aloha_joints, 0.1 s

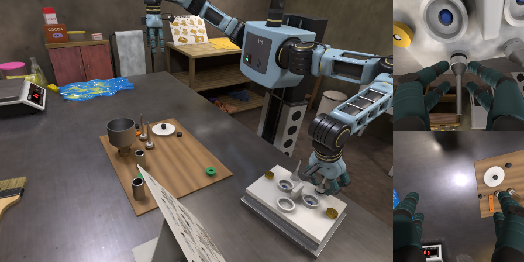R joints 123 30 -107 74 -63 99 132, 526 -169 334, 0 0 -100, 0 100 0, 112, tips 19 -66 131, 19 66 131, -19 66 131, -19 -66 131. L joints 76 114 -92 104 -89 98 -93, 183 568 98, -40 -6 -91, 13 -99 0, 26, tips 18 21 131, 19 -21 131, -19 -21 131, -19 21 131. Torso joints 677. Base. Camera 727 911 578, -30 -79 -53, -94 34 4
[1.328, 1.989, -1.614, 1.815, -1.556, 1.705, -1.618, 0.23, 0.018, 0.021, 0.131, 0.019, -0.021, 0.131, -0.019, -0.021, 0.131, -0.019, 0.021, 0.131, 2.154, 0.524, -1.866, 1.289, -1.095, 1.724, 2.298, 1.00, 0.019, -0.066, 0.131, 0.019, 0.066, 0.131, -0.019, 0.066, 0.131, -0.019, -0.066, 0.131, 0.677, 0.000, 0.000, 0.000]

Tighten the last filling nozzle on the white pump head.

[1.318, 1.992, -1.614, 1.785, -1.562, 1.708, -1.651, 0.23, 0.018, 0.021, 0.131, 0.019, -0.021, 0.131, -0.019, -0.020, 0.131, -0.019, 0.020, 0.131, 2.155, 0.525, -1.866, 1.291, -1.095, 1.725, 2.299, 1.00, 0.019, -0.066, 0.131, 0.019, 0.066, 0.131, -0.019, 0.066, 0.131, -0.019, -0.066, 0.131, 0.677, 0.000, 0.000, 0.000]
